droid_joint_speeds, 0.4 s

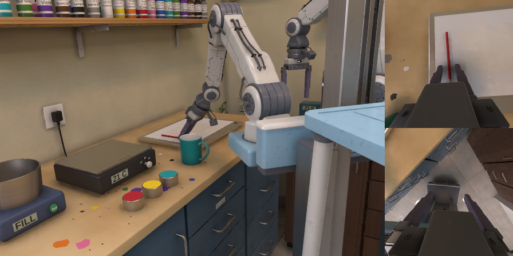R joints -24 3 122 0 55 24, 565 -59 208, 0 0 -100, 0 -100 0, 80. L joints 8 40 117 -109 22 142, 762 338 39, 42 42 -81, 71 -70 0, 32. Torso joints 703. Camera -524 551 450, 94 -19 -28, -21 -98 -5

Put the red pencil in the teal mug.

[0.00, 0.00, 0.00, 0.00, 0.00, 0.00, 0.00, 0.00, 0.01, -0.01, 0.00, 0.00, 0.00, 0.60, 0.000]
